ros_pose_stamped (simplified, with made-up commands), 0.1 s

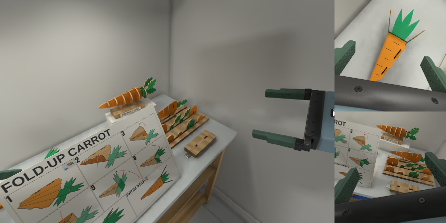R 494 -212 1130, 57 78 -26, 81 -45 38, 110. L 466 509 931, 64 -21 -74, -32 -95 -1, 110. Base. Camera 191 3 1350, 81 3 -59, 4 -100 0
right_pose: {position: {x: 0.4943, y: -0.2117, z: 1.1296}, orientation: {x: -0.620, y: -0.497, z: -0.586, w: 0.162}}
right_gripper: {position: 0.1100}
left_pose: {position: {x: 0.4657, y: 0.5095, z: 0.9310}, orientation: {x: 0.918, y: -0.155, z: 0.360, w: 0.053}}
left_gripper: {position: 0.1100}
base: {forward: 0.0000, left: 0.0000, turn_left: 0.000}

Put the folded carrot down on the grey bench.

right_pose: {position: {x: 0.4947, y: -0.2115, z: 1.1295}, orientation: {x: -0.620, y: -0.497, z: -0.585, w: 0.162}}
left_pose: {position: {x: 0.4648, y: 0.5103, z: 0.9382}, orientation: {x: 0.924, y: -0.145, z: 0.351, w: 0.050}}
base: {forward: 0.0001, left: 0.0000, turn_left: 0.000}
